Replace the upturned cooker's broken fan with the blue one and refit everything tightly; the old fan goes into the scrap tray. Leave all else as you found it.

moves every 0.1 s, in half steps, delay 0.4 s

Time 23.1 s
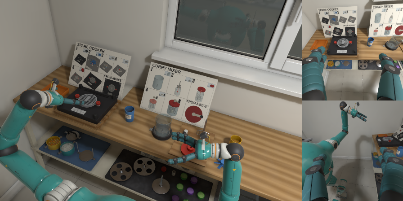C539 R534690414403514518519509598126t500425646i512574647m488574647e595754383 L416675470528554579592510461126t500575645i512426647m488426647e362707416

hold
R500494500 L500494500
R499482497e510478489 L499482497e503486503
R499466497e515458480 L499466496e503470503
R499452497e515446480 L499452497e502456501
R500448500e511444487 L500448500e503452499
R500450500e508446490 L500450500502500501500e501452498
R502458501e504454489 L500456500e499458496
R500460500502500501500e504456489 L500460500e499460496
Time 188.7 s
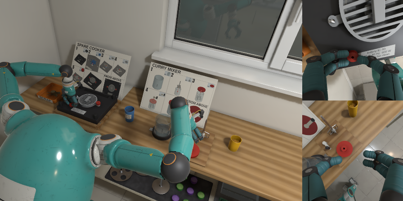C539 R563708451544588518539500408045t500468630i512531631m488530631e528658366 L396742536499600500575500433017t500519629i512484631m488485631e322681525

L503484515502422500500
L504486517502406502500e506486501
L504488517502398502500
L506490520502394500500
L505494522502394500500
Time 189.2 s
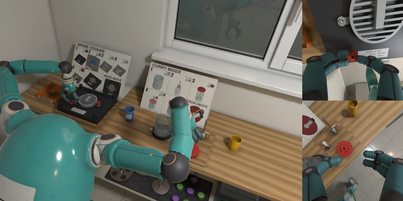C539 R563708451544588518539500408045t500468630i512531631m488530631e528658366 L396736537500600500587500451017t500519629i512484631m488485631e323679525

L505496524502394500500
L503498523502394500500e510490502
L503498521502394500500
L505498522502394500500
L505500524502394500500
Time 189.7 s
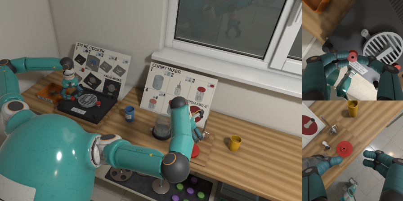C539 R563708451544588518539500408045t500468630i512531631m488530631e528658366 L397733542500600500592500540017t500519629i512484631m488485631e325677526

L505500524502394500500
L505500522500394500500
L505502522500394500500e511496505
L505502524502394502500e513494505
L505502524502394502500e515494505
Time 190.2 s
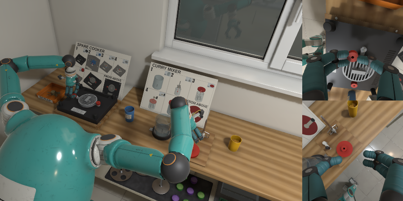C539 R563708451544588518539500408045t500468630i512531631m488530631e528658366 L398733548500600500518500598017t500519629i512484631m488485631e327676527

L503504521502396500500e513498505
L503502521502402500500e508494502
L503504521502418500500e511500505
L506506520502442500500m500512493e507504504
L503508515500468500500e507504504
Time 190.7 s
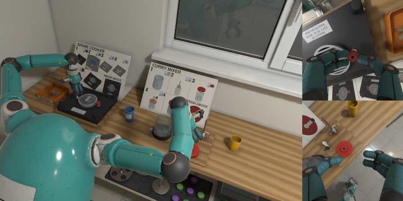C539 R563708451544588518539500408045t500468630i512531631m488530631e528657366 L400733554499600500428500569017t500519629i512484631m488485631e330676528

L501504506500488500500
hold
hold
L500500500
hold
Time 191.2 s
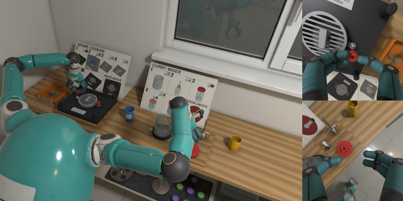C539 R563708451544588518539500408045t500468630i512531631m488530631e528657366 L401735559499600500401499513017t500519629i512484631m488485631e333676529

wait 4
L499502494
L498502489
L497504487
L497504487
L496502489
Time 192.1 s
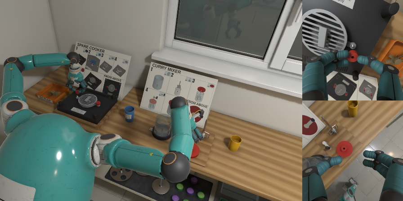C539 R563708451544588518539500408045t500468630i512531631m488530631e528657366 L401735559499600500401499512017t500519629i512484631m488485631e333676529

L499502494
L501504496
L500508498
L500512500
L500514500
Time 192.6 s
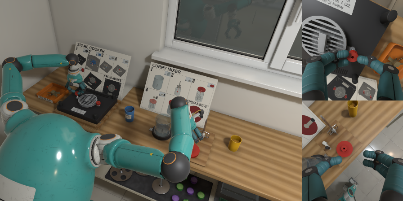C539 R563708451544588518539500408045t500468630i512531631m488530631e528657366 L400736557499600500401499511017t500519629i512484631m488485631e331676528

L500516500
L500514500
L500508500
hold
hold
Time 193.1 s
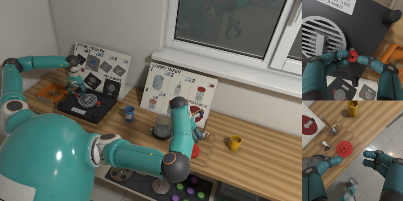C539 R563708451544588518539500408045t500468630i512531631m488530631e528657366 L400738556499600500401499512017t500519629i512484631m488485631e331677529

L500502500498548500500
L500502500498596498500
L500502500498616498500e500502500
L500502500500616498500
L500502500500618500500
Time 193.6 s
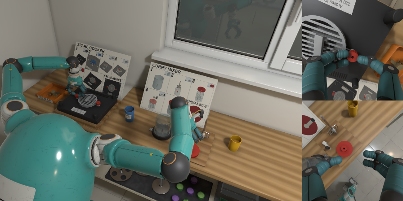C539 R563708451544588518539500408045t500468630i512531631m488530631e528657366 L400740556499600500401499515017t500519629i512484631m488485631e331677529

L500502500500618500500
L500502500498618500500
L500502502498618498500e500502500
L500502502498618498500
L500502502500618498500
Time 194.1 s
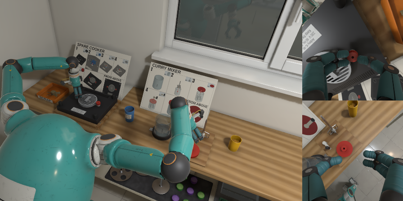C539 R563708451544588518539500408045t500468630i512531631m488530631e528657366 L400740556500600501465499594017t500519629i512484631m488485631e331679529

L500502502500618500500
L500502502500618500500e500504500
L500502502498618498500
L500502502498618498500
L500502502500618500500t500487494i500512495m500513492e502502502
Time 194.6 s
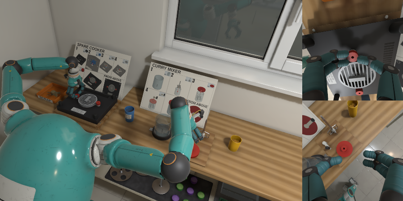C539 R563708451544588518539500408045t500468630i512531631m488530631e528657366 L400740556501600500558499581017t500518629i512484631m488485631e330680529

L500502502500618500500
L500502502498618498500
L500504502498618498500
L502504502500616500500e503498503
L502504502500618500500
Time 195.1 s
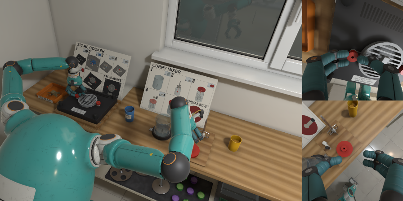C539 R563708451544588518539500408045t500468630i512531631m488530631e528657366 L400740556500600500597500476017t500518629i512484631m488485631e330681529

L502504502498618500500
L502504502498618500500
L502504502500618498500
L502504502500618498500e500502500
L502504502500618500500
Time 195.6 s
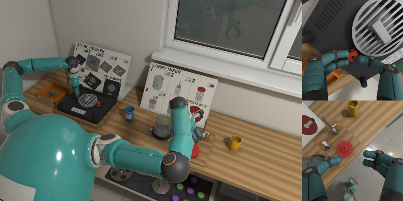C539 R563708451544588518539500408045t500468630i512531631m488530631e528658366 L400740556500600499524499403017t500519630i512484631m488485631e330682529

L502504500500610500500t500490495i500509496m500510494
L502504500500570500500t500497499i500503499m500503498
L502504500500526500500t500501500i500499500m500499500
Lt500502500i500498500m500497500
Lt500504500i500496500m500496500
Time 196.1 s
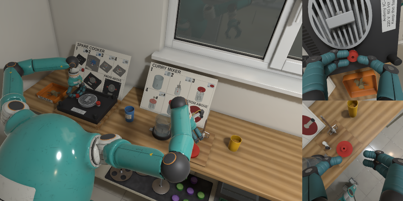C539 R563708451544588518539500408045t500468630i512531631m488530631e528657366 L400740556500600500425499434017t500519630i512484631m488485631e331683529

Lt500505500i500495500m500495500
hold
Lt500501500i500497500m500497500
Lt500499500
hold
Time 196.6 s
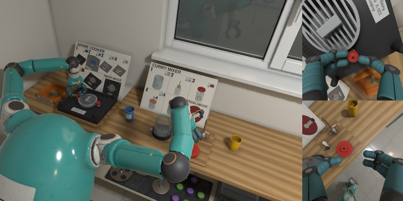C539 R563708451544588518539500408045t500468630i512531631m488530631e528657366 L400740556499600500413499451022t500522629i512482631m488482631e331684529

L500500500500492500500i500500499
L500500500500450500500t500499500
L500500500500404500500e502494500
L498500502500384500500
L498498502500380502500
L500500500500378502500
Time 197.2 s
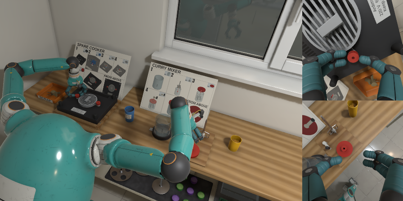C539 R563708451544588518539500408045t500468630i512531631m488530631e528657366 L400740556500600500417499445027t500523629i512479631m488479631e331684529

L502500500502378502500e502492500
L500500500502380500500
L500498500502380500500
L498500500500378502500
L500502500500378502500e500494500
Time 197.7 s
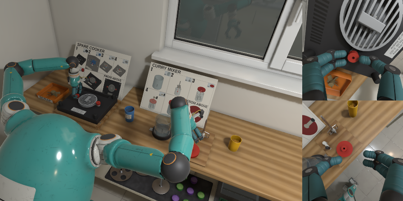C539 R563708451544588518539500408045t500468630i512531631m488530631e528657366 L400740556500600499509499400027t500522629i512479630m488479631e331683529

L500502500502376500500
L500500500502378500500
L500500500500378502500
L500500500500380502500e502492500
L500500500502378502500
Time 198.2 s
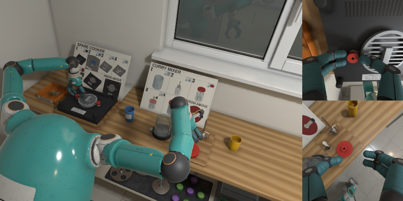C539 R563708451544588518539500408045t500468630i512531631m488530631e528657366 L400740556500600499589499454027t500522629i512479630m488479631e330682529

L500498500502378500500
L500500498500380500500
Re498500500 L500500500500378500500t500496500i500504500m500505499e502490498
L500500500500378502500t500495500i500505500
L500500500502388502500m500505500
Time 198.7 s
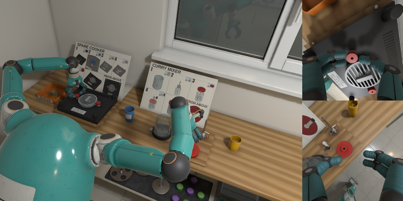C539 R563708451544588518539500408045t500468630i512531631m488530631e528657366 L400740556500600500580500560027t500522629i512479630m488479631e330680529

L500500500500430502500t500497500i500505500m500505500
L500502500500472500500t500502500i500501500m500501500
L500502500t500497498i500504498m500503498
Lt500492495i500507496m500507496
L500502502500510500500t500488493i500510495m500509495
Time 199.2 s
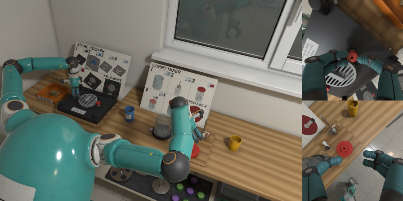C539 R563708451544588518539500408045t500468630i512531631m488530631e528657366 L400740556500600501483500599019t500518629i512483631m488483630e331679529

L500502502500550500500t500489494
L500502500500594500500t500488494i500511495m500511495
L500502500498616500500e498498498
L500502502498622498500
L500502502498622498500
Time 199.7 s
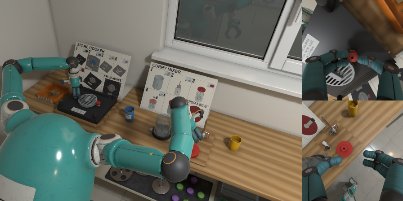C539 R563708451544588518539500408045t500468630i512531631m488530631e528657366 L400740556500600500478500598018t500518629i512483631m488484631e330679529

L500502502500622498500
L500502502500622500500
L500502502500622500500
L500502502500622498500e500500500
L499502504498622498500
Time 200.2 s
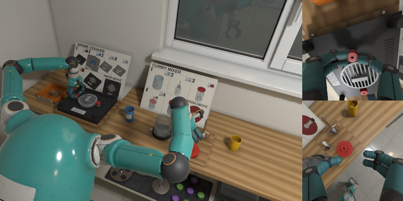C539 R563708451544588518539500408045t500468630i512531631m488530631e527657366 L400740556501600500575500566018t500518629i512483631m488484631e330680529

L499502504498622498500
L499502504500622498500
L499502504500622498500
L499502504500622500500e500498500
Re502506498 L501502504498622500500
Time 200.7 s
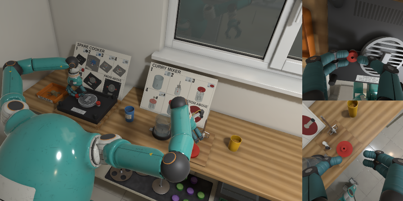C539 R563708451544588518539500408045t500468630i512531631m488530631e528657366 L400740556501600499592499462018t500518629i512483631m488484631e330681529

L502502502498622500500
L502502502498620498500
L502502502500622498500
L502502502500622498500e500498500
L502502502500614500500t500490495i500508496m500508495
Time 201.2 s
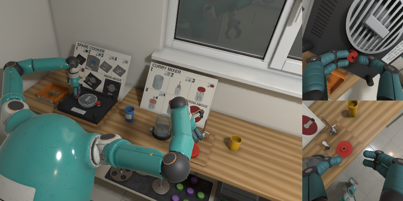C539 R563708451544588518539500408045t500468630i512531631m488530631e528657366 L400740556500600499516499401018t500519629i512484631m488484631e330682529

L502502502498572500500t500497499i500503499m500503499
L502502502500528500500t500501500i500499500m500499500
Lt500502500i500498500m500498500
Lt500504500i500496500m500496500
Lt500504500i500496500m500496500
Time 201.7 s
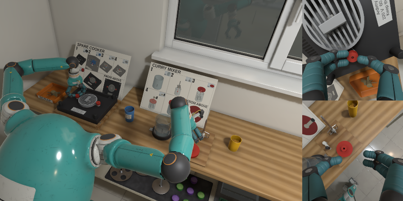C539 R563708451544588518539500408045t500468630i512531631m488530631e528658366 L400740556499600500416499446018t500519630i512484631m488484631e331683529

Li500497500m500497500
Lt500501500i500498500m500497500
L500500498498492500500t500499500
L500500500500450500500m500499500
L500500500500406500500
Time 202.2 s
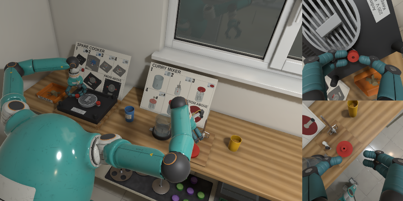C539 R563708451544588518539500408045t500468630i512531631m488530631e528658366 L400740556499600500413499450026t500523629i512480631m488480631e331683529

L500500500502386500500
L500500500502382502500
L500500500500380502500e502492500
L500500500500380500500
L498500500502380500500
L498500500502380500500
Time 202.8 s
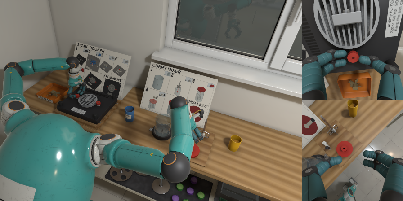C539 R563708451544588518539500408045t500468630i512531631m488530631e528658366 L400740556500600499454499411027t500522629i512479631m488479631e331684529

L500500500500380502500e500490500
L500500500500380502500
L500500500502380500500
L500500500502380500500
R500500500 L500500500500380500500
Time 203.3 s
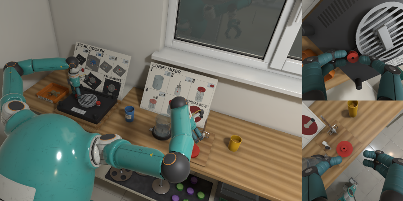C539 R563708451544588518539500408045t500468630i512531631m488530631e528658366 L400740556501600500558499419026t500522629i512479631m488479631e330683529

L500500500500382502500e502494502
L500500500500380502500
L500500500502380502500
Re498500500 L500502500502380502500e500494500
L500500500500380500500
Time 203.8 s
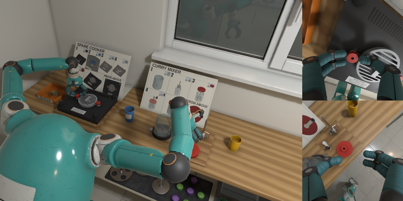C539 R563708451544588518539500408045t500468630i512531631m488530631e528658366 L400740556501600500599499516026t500522629i512479631m488479631e330681529

L500498500500382500500
L500498500502380500500
L502500500502380502500e504488499
L500500500500380502500
L500500500500380502500
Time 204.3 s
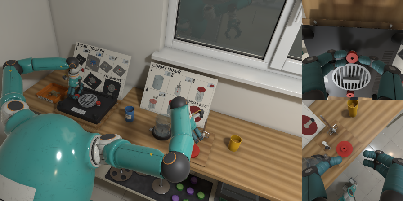C539 R563708451544588518539500408045t500468630i512531631m488530631e528657366 L400741556500600500530500595026t500522629i512479631m488479631e330680529

L500500500500380500500t500496500i500505499m500505499
L500500500502380500500t500495500
L500500500502388502500i500505500m500505500
L500500500500430500500t500502500i500505500m500505500
L500500500500474500500i500499500m500505500
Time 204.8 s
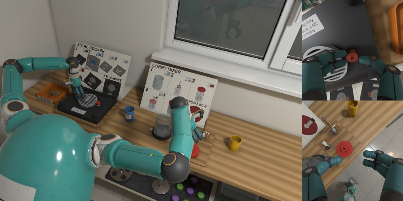C539 R563708451544588518539500408045t500468630i512531631m488530631e528658366 L400740556500600500428500570026t500522629i512479631m488479631e331678529

L500502500i500499500m500505500
Lt500497499i500503499m500502499
Lt500492497i500507497m500505497
L498502500500510500500t500488494i500511495m500509495
L498500500498554500500e500498500
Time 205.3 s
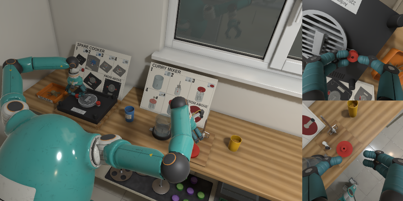C539 R563708451544588518539500408045t500468630i512531631m488530631e528658366 L400740556500600500400500501019t500521629i512484631m488485631e331678529

L498500500498596500500t500488494i500511495m500510494
L498502500498616498500i500511494m500511494
L498502500500620498500e498504500
L498502500500622500500i500512494
L498502500500620500500
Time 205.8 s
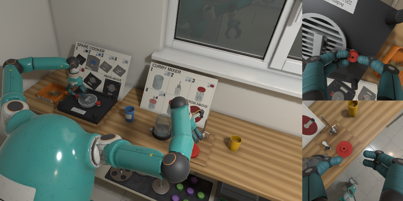C539 R563708451544588518539500408045t500468630i512531631m488530631e528657366 L400740556499600500402499517017t500519629i512484631m488485631e331678529

L498502502498620498500
L498502502498620498500e497498497
L498502502500620500500
L498502502500620500500
L498502502500620498500
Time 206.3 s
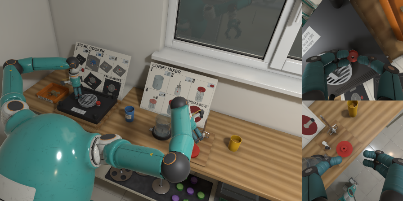C539 R563708451544588518539500408045t500468630i512531631m488530631e528657366 L400740556500600500470500595017t500519629i512484631m488485631e331679529

L497502503498620498500
L497502503498620500500
L499502504500620500500e500500500
L499502504500620498500
L499502504498620498500
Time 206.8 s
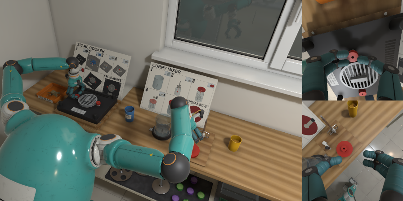C539 R563708451544588518539500408045t500468630i512531631m488530631e528658366 L400740556500600500564500577017t500519629i512484631m488485631e330680529

L499502504498622498500
L502502502500620498500
L502502502500620498500e500498500
L502502502498620500500
L502502502498620500500
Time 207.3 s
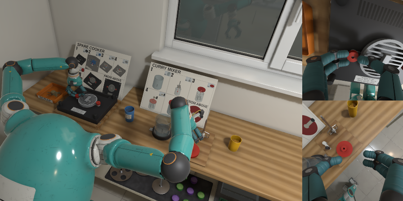C539 R563708451544588518539500408045t500468630i512531631m488530631e528657366 L400740556501600499594499467017t500519629i512484631m488485631e330682529

L502502500500620498500
L502502500500620498500
L502502500498620500500
L502502498498620500500e505500503
L502502498498610498500t500492496i500508496m500508496
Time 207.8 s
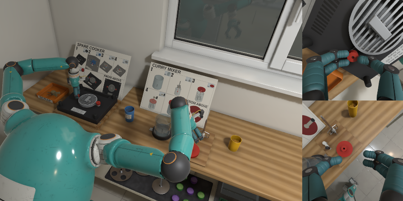C539 R563708451544588518539500408045t500468630i512531631m488530631e528657366 L400740556500600499513499401017t500519629i512484631m488486631e330683529

L500502498500566500500t500498499i500503499m500502499
L500502498500524500500t500501500i500499500m500499500
Lt500503500i500497500m500497500
Lt500504500i500496500m500496500
Lt500504500i500495500m500496500
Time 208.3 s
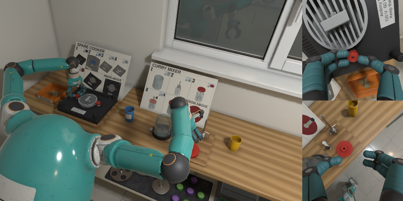C539 R563708451544588518539500408045t500468630i512531631m488530631e528658366 L400740556500600500419500442017t500519629i512484631m488485631e330684529

Lt500502500i500497500m500497500
Lt500500501m500497500
Lt500499500
hold
hold
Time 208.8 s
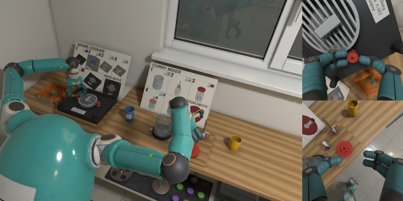C539 R563708451544588518539500408045t500468630i512531631m488530631e528658366 L400741556500600500413499451025t500523629i512480631m488482631e330684529

Lm500500499
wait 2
L500500500500450500500
L500500500500400500500
L500500500500380502500
L500500500500380502500e500492500
L500500500502378502500
L500500500502378500500
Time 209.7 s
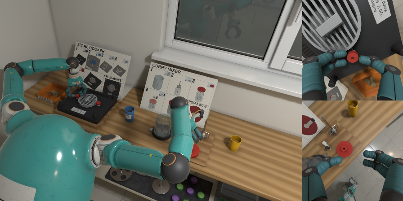C539 R563708451544588518539500408045t500468630i512531631m488530631e528658366 L400741556500600500415500447026t500522629i512479631m488479631e330684529

L500500500502378500500
L500500500500380500500
L500500500500380502500e500492500
L498500500500378502500
L500498500502378500500
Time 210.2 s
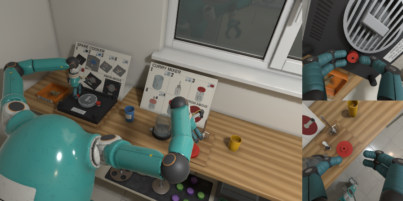C539 R563708451544588518539500408045t500468630i512531631m488530631e528658366 L400741556500600499520499402026t500522629i512479631m488479630e330683529

L500500500502378500500
Re498500500 L500500500500380502500e500490498
L500500500500380502500
L500500500502378502500
L500500500502380500500
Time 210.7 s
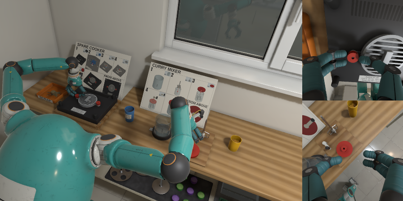C539 R563708451544588518539500408045t500468630i512531631m488530631e528658366 L400741556501600499594499465026t500522629i512479631m488479630e330682529

L500500500500378500500
L500500500500378502500e500490498
L500500500500378502500
L500500500502380502500
L500500500502380500500
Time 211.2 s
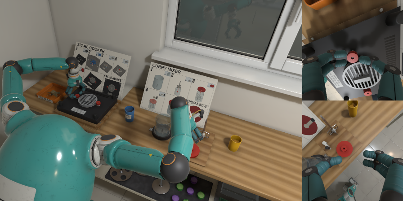C539 R563708451544588518539500408045t500468630i512531631m488530631e527658366 L400741556501600500565499576026t500522629i512479631m488479630e330681529

L500500500500388500500t500496500i500505499m500504500
L500500500500428500500t500495500m500505500
L500500500500472502500i500505500m500505500
Lt500497500i500505500m500505500
Lt500500499i500501499m500502499
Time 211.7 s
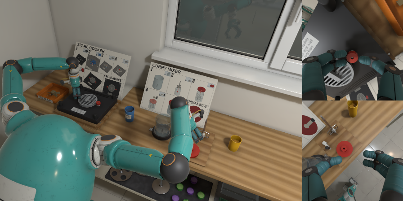C539 R563708451544588518539500408045t500468630i512531631m488530631e527658366 L400741556500600501460499592026t500522629i512479631m488479630e330679529

L500502500t500495497i500505497m500505497
L500502500t500490494i500508495m500509495
Lt500489494i500510495m500510495
L500500500500508498500t500488494i500511495m500511495
L500500500500550498500e497494497
L500502500500596500500
